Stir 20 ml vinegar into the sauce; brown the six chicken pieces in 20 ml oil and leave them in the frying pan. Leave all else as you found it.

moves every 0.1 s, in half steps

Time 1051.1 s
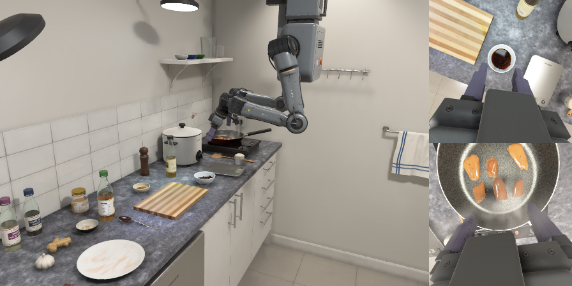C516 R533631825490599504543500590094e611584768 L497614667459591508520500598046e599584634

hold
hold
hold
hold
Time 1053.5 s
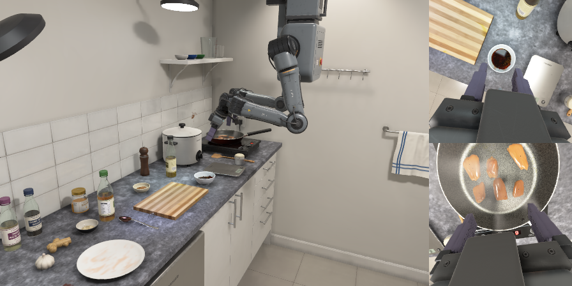C516 R533631825490599504543500590094e611584768 L497614667459591508520500598046e599584634

hold
hold
hold
hold
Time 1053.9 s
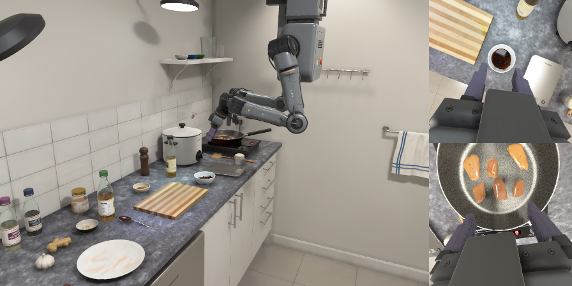C516 R533631825490599504543500590094e611584768 L497614667459591508520500598046e599584634

hold
hold
hold
hold
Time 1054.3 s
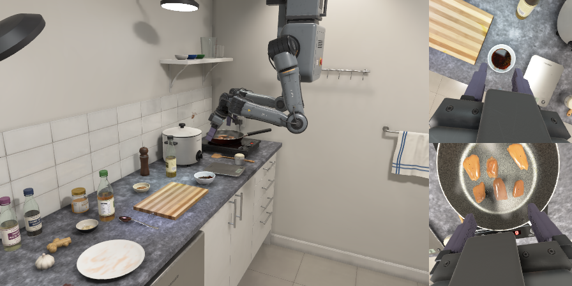C516 R533631825490599504543500590094e611584768 L497614667459591508520500598046e599584634

hold
hold
hold
hold
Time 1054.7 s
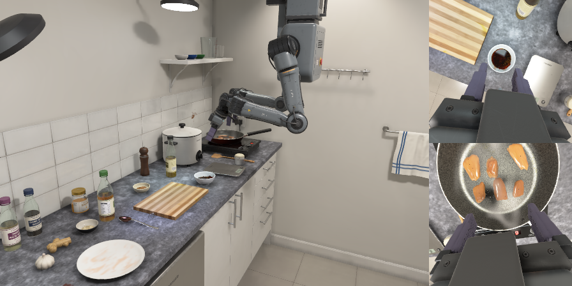C516 R533631825490599504543500590094e611584768 L497614667459591508520500598046e599584634

hold
hold
hold
hold
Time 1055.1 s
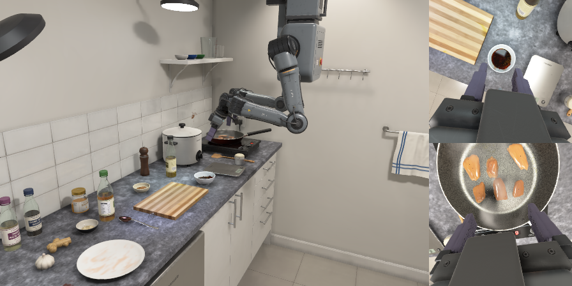C516 R533631825490599504543500590094e611584768 L497614667459591508520500598046e599584634

hold
hold
hold
hold
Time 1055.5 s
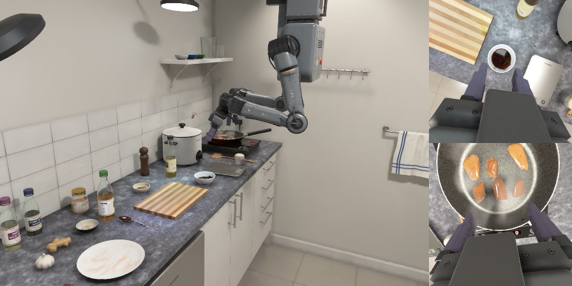C516 R533631825490599504543500590094e611584768 L497614667459591508520500598046e599584634

hold
hold
hold
hold
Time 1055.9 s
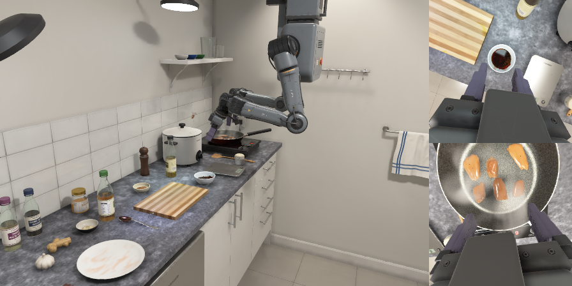C516 R533631825490599504543500590094e611584768 L497614667459591508520500598046e599584634

hold
hold
hold
hold
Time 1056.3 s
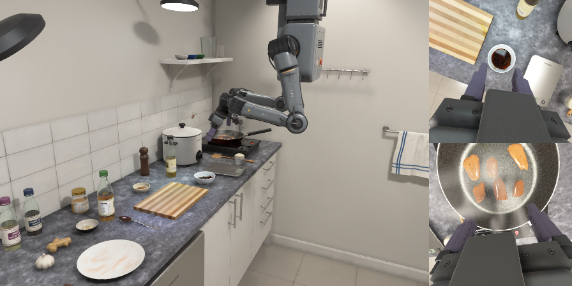C516 R533631825490599504543500590094e611584768 L497614667459591508520500598046e599584634

hold
hold
hold
hold
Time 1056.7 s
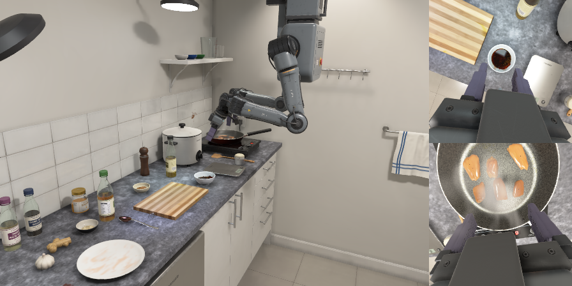C516 R533631825490599504543500590094e611584768 L497614667459591508520500598046e599584634

hold
hold
hold
hold
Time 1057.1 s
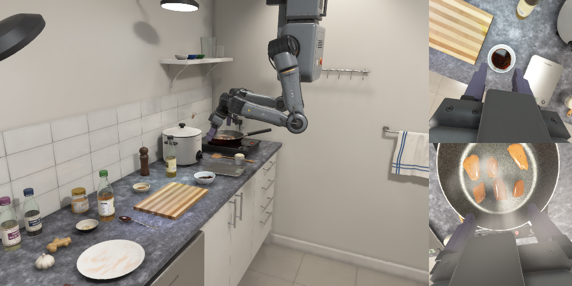C516 R533631825490599504543500590094e611584768 L497614667459591508520500598046e599584634

hold
hold
hold
hold
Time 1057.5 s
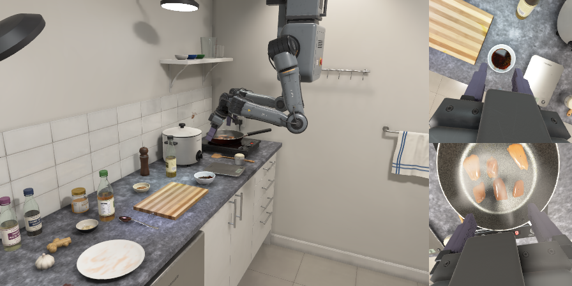C516 R533631825490599504543500590094e611584768 L497614667459591508520500598046e599584634

hold
hold
hold
hold
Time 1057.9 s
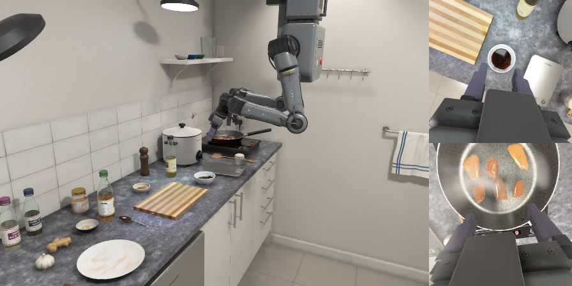C516 R533631825490599504543500590094e611584768 L497614667459591508520500598046e599584634

hold
hold
hold
hold
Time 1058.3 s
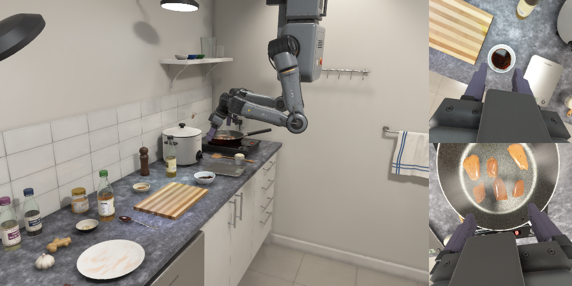C516 R533631825490599504543500590094e611584768 L497614667459591508520500598046e599584634

hold
hold
hold
hold
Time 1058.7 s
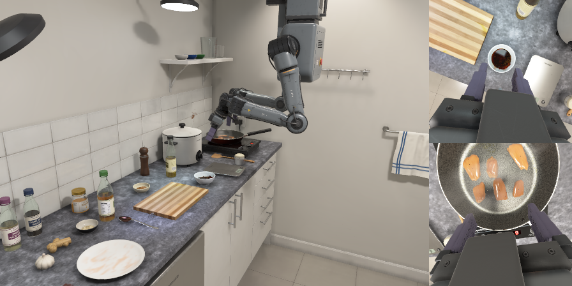C516 R533631825490599504543500590094e611584768 L497614667459591508520500598046e599584634

hold
hold
hold
hold
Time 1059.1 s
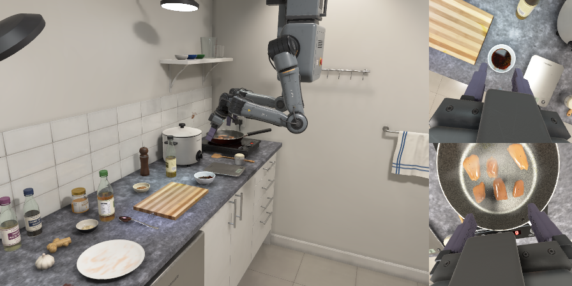C516 R533631825490599504543500590094e611584768 L497614667459591508520500598046e599584634

hold
hold
hold
hold
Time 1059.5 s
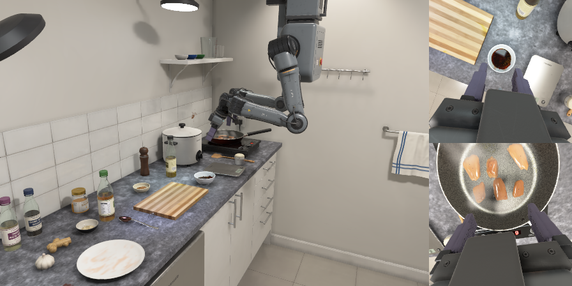C516 R533631825490599504543500590094e611584768 L497614667459591508520500598046e599584634

hold
hold
hold
hold
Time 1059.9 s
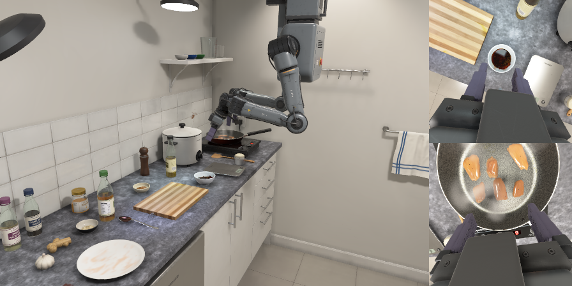C516 R533631825490599504543500590094e611584768 L497614667459591508520500598046e599584634

hold
hold
hold
hold
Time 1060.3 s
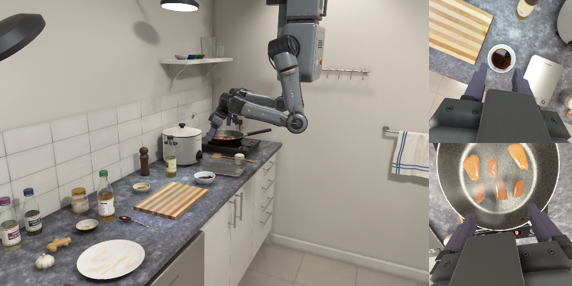C516 R533631825490599504543500590094e611584768 L497614667459591508520500598046e599584634

hold
hold
hold
hold
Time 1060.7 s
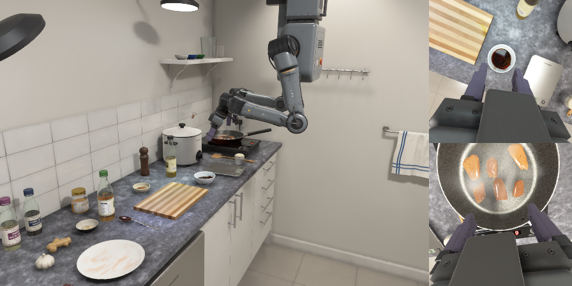C516 R533631825490599504543500590094e611584768 L497614667459591508520500598046e599584634

hold
hold
hold
hold
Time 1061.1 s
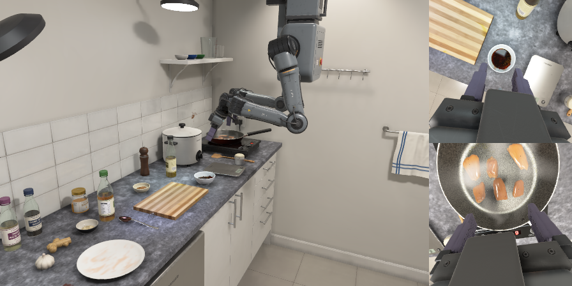C516 R533631825490599504543500590094e611584768 L497614667459591508520500598046e599584634

hold
hold
hold
hold
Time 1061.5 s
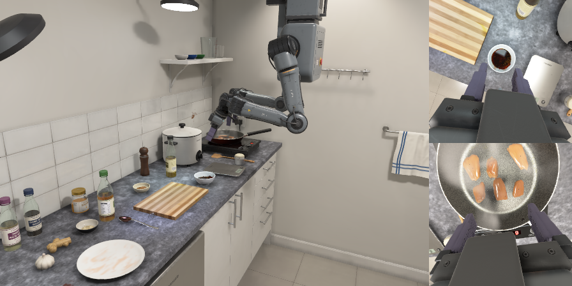C516 R533631825490599504543500590094e611584768 L497614667459591508520500598046e599584634

hold
hold
hold
hold
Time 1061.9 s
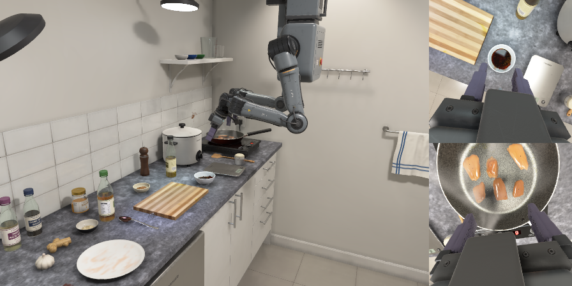C516 R533631825490599504543500590094e611584768 L497614667459591508520500598046e599584634

hold
hold
hold
hold
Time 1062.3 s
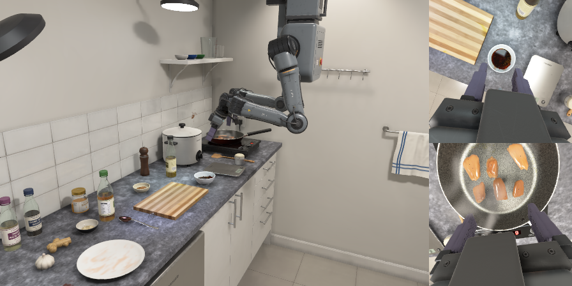C516 R533631825490599504543500590094e611584768 L497614667459591508520500598046e599584634

hold
hold
hold
hold
